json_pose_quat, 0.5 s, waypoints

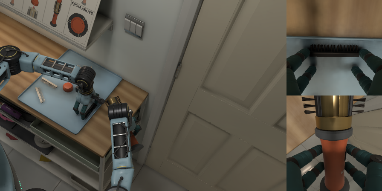R 564 -5 95, 28 4 -96, 96 -10 27, 34, tips 18 -25 130, 19 25 130, -19 24 130, -19 -24 131. L 490 224 19, 0 0 -100, -87 -49 0, 85, tips 18 51 131, 19 -51 131, -19 -43 132, -19 42 132. Base. Camera 178 -460 1213, 40 42 -81, 84 -53 13
{"right": {"position": [0.564, -0.005, 0.095], "rotation": [0.080, 0.734, 0.665, 0.116], "gripper": 0.034, "thumb": [0.018, -0.025, 0.130], "index": [0.019, 0.025, 0.130], "middle": [-0.019, 0.024, 0.130], "ring": [-0.019, -0.024, 0.131]}, "left": {"position": [0.490, 0.224, 0.019], "rotation": [0.000, 0.862, -0.507, -0.001], "gripper": 0.085, "thumb": [0.018, 0.051, 0.131], "index": [0.019, -0.051, 0.131], "middle": [-0.019, -0.043, 0.132], "ring": [-0.019, 0.042, 0.132]}, "base": [0.000, 0.000, 0.000]}

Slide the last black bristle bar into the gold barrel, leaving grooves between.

{"right": {"position": [0.563, -0.004, 0.097], "rotation": [0.079, 0.734, 0.665, 0.118], "gripper": 0.019, "thumb": [0.018, 0.006, 0.115], "index": [0.021, -0.021, 0.102], "middle": [-0.017, -0.021, 0.102], "ring": [-0.017, 0.021, 0.102]}, "left": {"position": [0.476, 0.251, 0.020], "gripper": 0.071, "thumb": [0.019, 0.050, 0.131], "index": [0.019, -0.049, 0.131], "middle": [-0.019, -0.044, 0.132], "ring": [-0.019, 0.043, 0.132]}}
